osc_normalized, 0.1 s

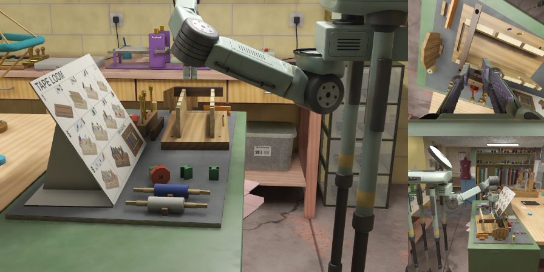R 600 -222 1042, 2 -1 -100, -40 92 -1, 25. Base. Camera 400 1306 1306, 9 -95 -29, -100 -10 0

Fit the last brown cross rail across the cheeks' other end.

[0.041, 0.051, -0.004, 0.001, 0.001, 0.119, 0.66, 0.000, 0.000, 0.000]
